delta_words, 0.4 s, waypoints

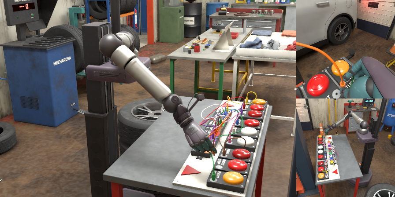R 235 648 1252, 59 80 11, 14 3 -99, 0, tips 11 35 124, 19 56 126, 7 45 62, -10 43 56, -22 42 51. Base. Camera 764, -1 33 94, 100 2 0

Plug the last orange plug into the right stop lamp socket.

R right 5 down 40 away 1 tipright 1t504514496i500486495m500500501r500499500l500500500 B500500500
